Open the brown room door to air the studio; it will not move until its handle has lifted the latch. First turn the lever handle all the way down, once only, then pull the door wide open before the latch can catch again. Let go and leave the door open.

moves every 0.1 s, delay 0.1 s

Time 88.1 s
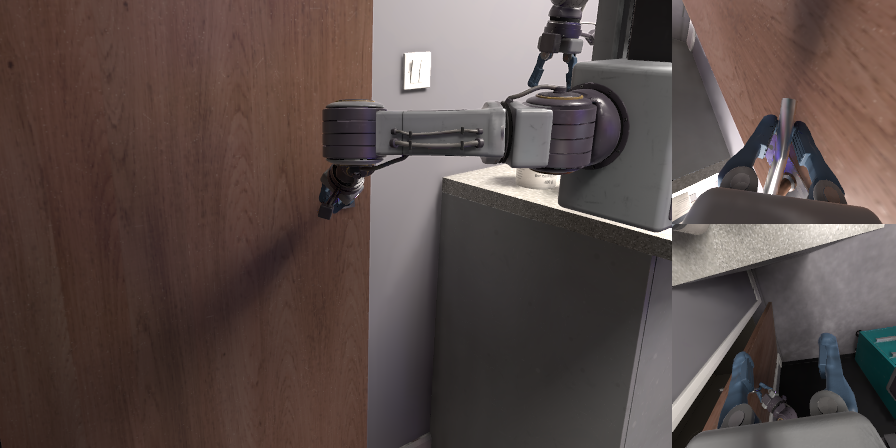C518 R604537575491600500563506423072e666481560 L495592559472567569429438532014e505539463

L523507442497513500500
L519506440496512503500
L516504439496512506500
L512502438496512508500
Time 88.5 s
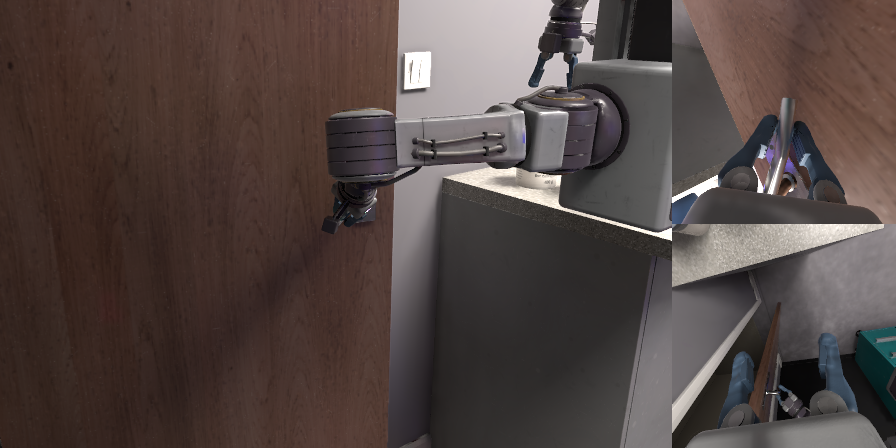C518 R605537575491600501563506423072e666481560 L502592537481568571435437542014e508538440

L509501437496512509500
L506500437497511510500
L503500437497511510500
L500499437498511510500e553499451
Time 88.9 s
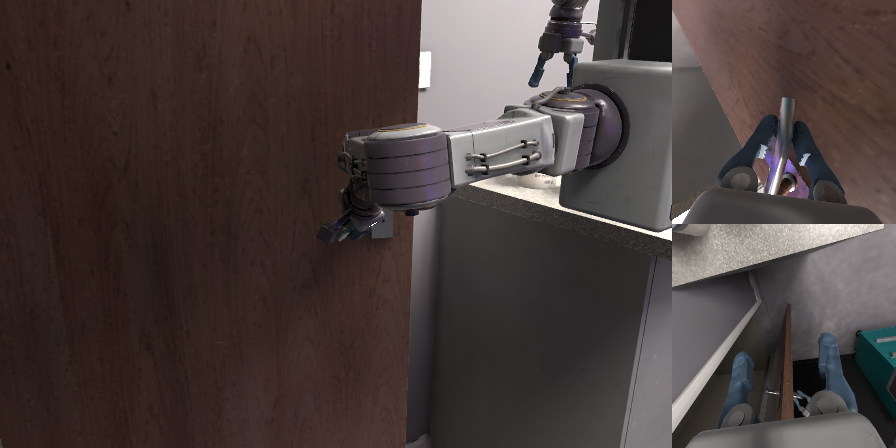C518 R605537575491600501563506423072e666481560 L504590514484568571450432553014e521539417

L498498437498511511500e556497458
L495498437498510511500
L493497437499510511500
L490497438500510510500
